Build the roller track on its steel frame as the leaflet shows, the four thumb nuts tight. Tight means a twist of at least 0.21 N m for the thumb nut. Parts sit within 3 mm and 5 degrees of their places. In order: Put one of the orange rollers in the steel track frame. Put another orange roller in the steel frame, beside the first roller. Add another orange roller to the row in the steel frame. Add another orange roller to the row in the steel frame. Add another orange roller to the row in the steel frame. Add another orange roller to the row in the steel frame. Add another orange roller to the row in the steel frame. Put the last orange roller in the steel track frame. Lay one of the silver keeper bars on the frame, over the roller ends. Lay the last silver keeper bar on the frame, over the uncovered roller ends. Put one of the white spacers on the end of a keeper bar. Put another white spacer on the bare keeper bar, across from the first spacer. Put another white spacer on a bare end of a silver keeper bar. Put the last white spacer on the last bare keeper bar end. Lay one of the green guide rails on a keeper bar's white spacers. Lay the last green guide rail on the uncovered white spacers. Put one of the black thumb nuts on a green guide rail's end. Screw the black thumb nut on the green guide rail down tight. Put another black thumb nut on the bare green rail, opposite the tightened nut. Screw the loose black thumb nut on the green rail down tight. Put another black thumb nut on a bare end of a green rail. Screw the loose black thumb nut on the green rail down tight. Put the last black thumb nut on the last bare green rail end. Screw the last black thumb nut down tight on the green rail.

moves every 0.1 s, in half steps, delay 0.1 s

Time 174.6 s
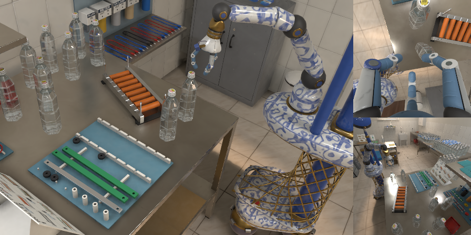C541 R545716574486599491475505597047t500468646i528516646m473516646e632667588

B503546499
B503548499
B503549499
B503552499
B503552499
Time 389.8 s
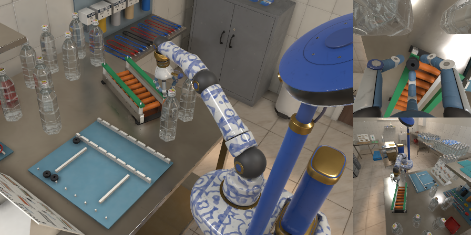C541 R513766598515599498412512453037t500474647i523514646m477513647e546700530

R498504500500496500500t500501500i499499500m501499500
R498506500506540500500t500501500i500499500m501500500
R500506500513588499500t500510496i488494495m512494495
R498502500517612498500t500519492i477488488m522487488
R500500500517618498500t500522489i472485482m527483482
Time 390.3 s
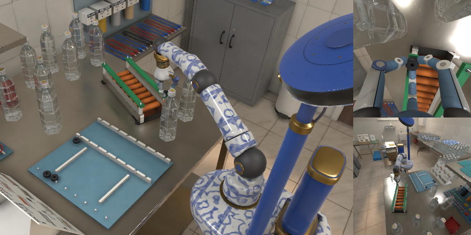C541 R512767598515599498401515501023t500480646i518509645m484511646e545700529

R500500500519618499500t500521489
R500500500519618499500i475486484m524484483
R500498500517618498500t500520489i476487485m523484484
R500498500517618498500
R500498500519616499500
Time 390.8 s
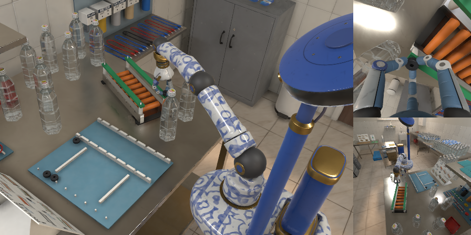C541 R513767598516599497447511584022t500481645i517509645m484511646e543701528

R500498500519618497500
R500498500517616496500
R500500500517618496500t500518491i477486486m524483482
R500498500519618497500m525482481
R500498500519618497500t500518491i477485485
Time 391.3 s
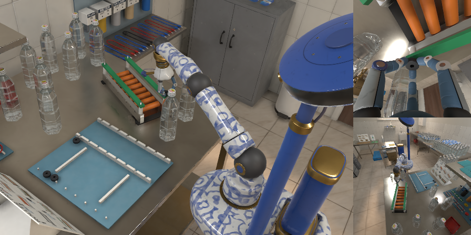C541 R512767598515599497559493580022t500482645i516511645m483511646e540702527

R500498500517618496500
R500498500517616496500
R502498500517616496500
R502498500517608496500t500517492i476484484m526481480
R502498500511568497500
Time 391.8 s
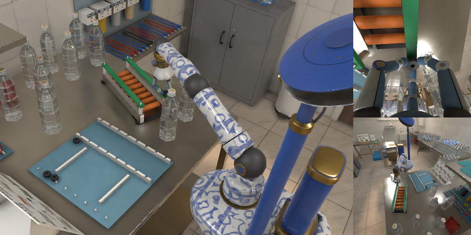C541 R512767598514599497599485495022t500483644i517511646m484512646e538703526

R500498498505526497500
R500498498500504498500
Rt500516493m524481481
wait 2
Rt500515493i476484484m523482482
R502498499i477485484
Rt500514494
Rm522482483
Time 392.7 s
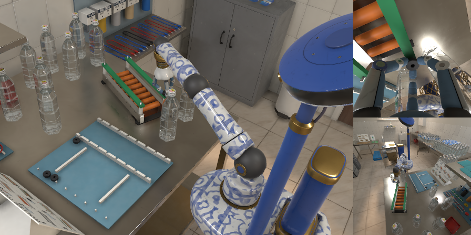C541 R512767598514599497596485474022t500482644i517510646m484511646e538703526

hold
hold
R500496498500506498500t500507497i488492493m512490492
R500494498500512498500t500501500i499500500m501500500
R500494498502514499500t500499500i501501500m499500500
R502494499502512499500t500499500i501501500m499500500
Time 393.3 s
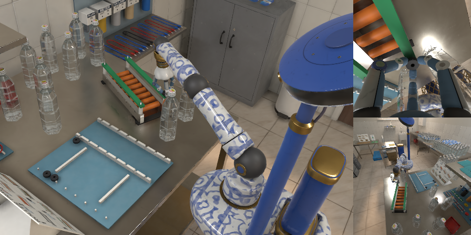C541 R512767598514599497593485468026t500481645i519511647m483513647e538703525

R502496499502512499500t500498499i501501499m498500499
R502498500500504498500t500498499i502501499m498501499
R500498500494462500500t500492500i506503500m493503500
R500498498487416501500t500491501
R500498500483392502500t500494502m494502501
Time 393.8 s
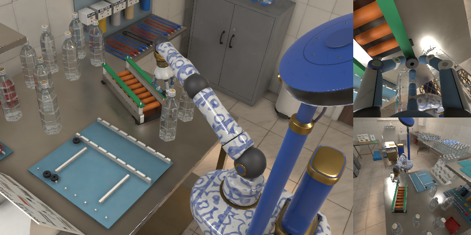C541 R513766598515599497597485482036t500474645i523513646m478514646e538703526

R500500500483386502500i502501500
R500500500483386502500
R500498500483388502500
R500500500483386502500
R500500500483386502500
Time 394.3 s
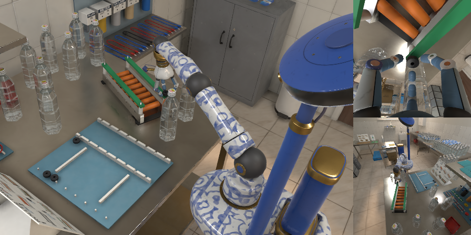C541 R513766598516599497563492577043t500470647i526515647m474515647e540702527

R500500498483388502500
R500500500483388502500
R502500500483388502500
R502498500483388502500
R500498500483388502500
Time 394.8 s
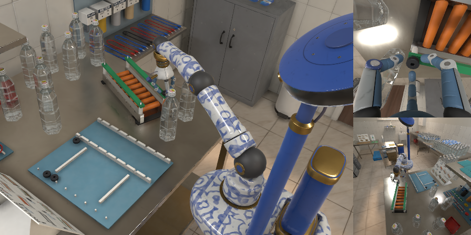C541 R513766598516599498465508593043t500470647i526515647m474515647e542700528

R500500500483388502500
R500500500483388502500
R500500498483386502500
R500500498483388502500
R500500500485394502500
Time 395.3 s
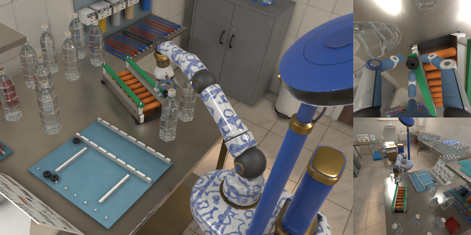C541 R513766598515599498402515514043t500470647i526515647m474515647e545699529

R500498500491434502500
hold
R500500500500496500500
hold
hold
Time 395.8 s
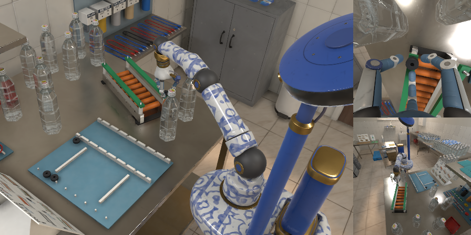C541 R513766598515599498405514474043t500470647i526515647m474515647e546699530

hold
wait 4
R500498500498496500500t500505500i496498500m505497500
R500498500498490500500
R500502500498486500500t500505500i496497500m505497500
R500504500500494500500t500505500i496497500m505497500
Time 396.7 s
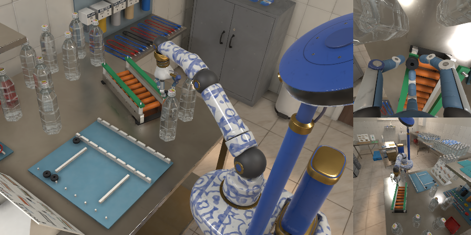C541 R513766598515599498406514468034t500475647i522513647m479513647e546699530

R500504500506538500500t500505500i496497500
R500502500513584499500t500503499i496498499m504497498
R500502500515606500500t500507496i490495495m511493494
R500500500517612498500t500512494i485492492m516490491
R500498500517612498500t500510496
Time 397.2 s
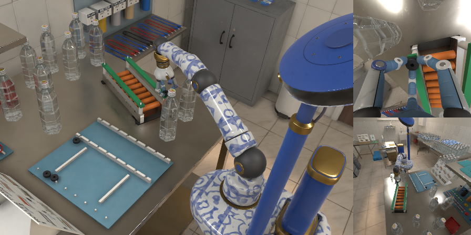C541 R513767598515599498405515528024t500480645i518509645m483511646e545699529

R500498500517612498500t500513494i482492491m518489490
R500498500517612498500i482492490m518488489
R500498500517612498500i482493491
R500498500517610498500
R500498500517612498500t500511495i483494492
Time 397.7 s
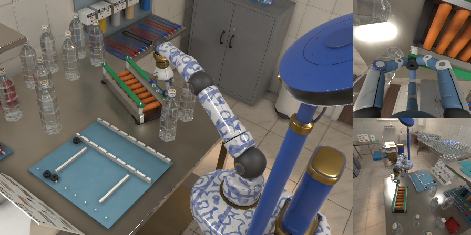C541 R512767598516599498487504599022t500481645i517508645m483511646e542701528

R502498500517610498500
R502496500517610498500
R502496500517612498500
R502498500517612496500
R502498500517614496500i482494491
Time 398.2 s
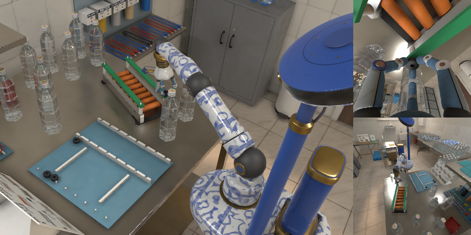C541 R512767598515599497571492570022t500482644i518509645m483511646e540702527

R502496499517612496500e484504490
R502496499517612496500
R502498499516604496500i480493489m518486488
R502498499511566499500
hold
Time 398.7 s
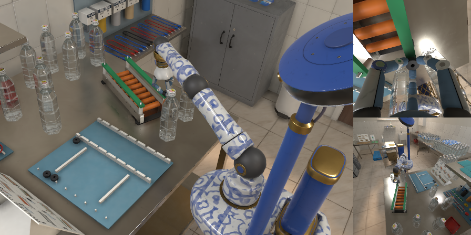C541 R512767598514599497596485476022t500482644i518509646m483511646e537703526

R502496499500504498500
hold
hold
R503496497502504499500t500507498i485495493m514489492
R503496497502510499500t500502499i495498498m505496498
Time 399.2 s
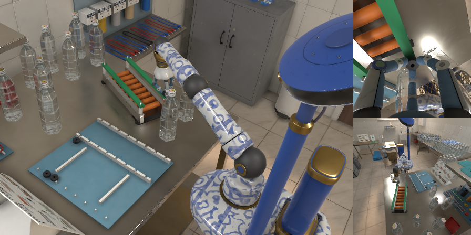C541 R512767598514599497595485474022t500482644i517509646m483511646e537704526

R502496499500514498500t500499500i501500500m499500500
R500496498500504498500i501501500m499501500
R500498498494460499500t500499500m498501500
R500498498487414501500t500499499i501502499m498501499
R502500500483394502500t500497499i502502499m497502499
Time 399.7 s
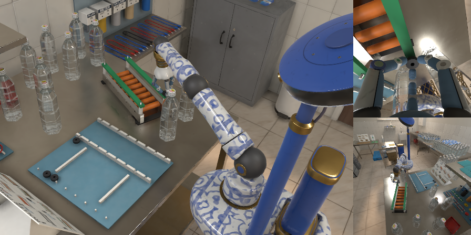C541 R512766598515599497598484487028t500479645i520510646m481512647e537703526

R502500500483388502500
R500500500483386502500t500498500i502501500m498501500
R500498500483386502500t500498502i502501501m497501501
R500498500485388502500t500497502i502502501
R500500500483388502500
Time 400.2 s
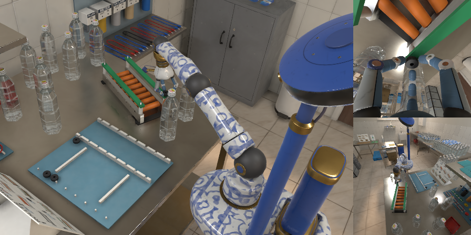C541 R513766598516599497559493580035t500475645i522512646m478514646e539703527

R500500498483388502500t500498501m499500500
R500500500483386502500
R500498498483388502500
R500498500483388502500
R500500500483390502500
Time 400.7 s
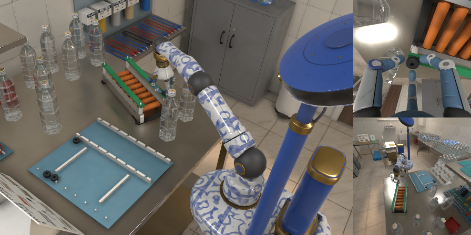C541 R513766598516599498451510587038t500473646i523514646m476514647e542701528

R500500500483388502500
R500500500483386502500
R502500500483388502500
R502500500483386502500
R500500500485396500500
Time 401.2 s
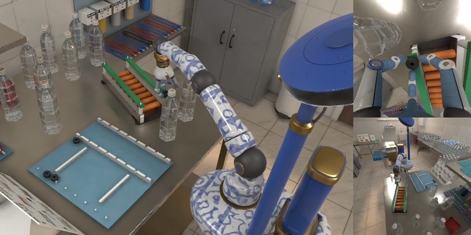C541 R513767598515599498401515499038t500473646i523514646m476514647e545700529

R500498498491434502500
R500498498496476501500
hold
hold
R500500500500496500500t500502500i498499500m502498500
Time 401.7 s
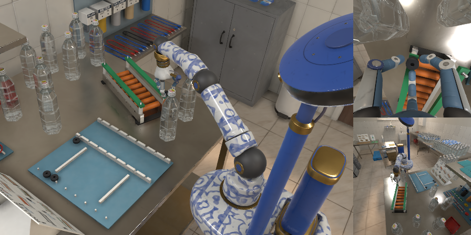C541 R513766598515599498406513470038t500473646i523514646m476514647e546700530

R500498500500490500500t500504500i496498500m504497500
R500500500498486500500t500504500
R500504500500494500500t500504500i496498500m504498500
R500504500506540500500i497498499m504498499
R500502500513586499500t500509496i488493494m513493494
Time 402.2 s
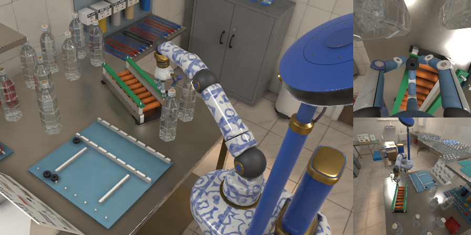C541 R513767598515599498407514466028t500478646i519511646m481511647e546699530

R500502500515610498500t500516492i479488488m521488488
R500500500517614498500t500513494i483491491m518488490
R500498500517614498500t500514493i482490490m518487489
R500498500517614498500
R500498500517612498500
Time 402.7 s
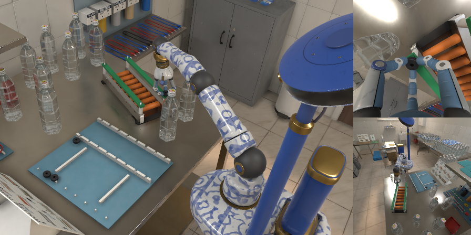C541 R512767598516599498429513570023t500480645i516509644m484511646e543701529

R502498500517614498500
R502498500517612498500m519486488
R500498500517614496500
R500498500517614496500
R500498500517612496500
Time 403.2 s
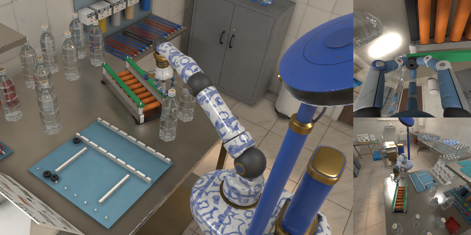C541 R512767598516599497516501599022t500481645i516510644m483511646e541702528

R500498498519612497500
R500498500519612497500
R502498500517614498500i482488490m520485486
R502498500517614498500
R500498498517612496500
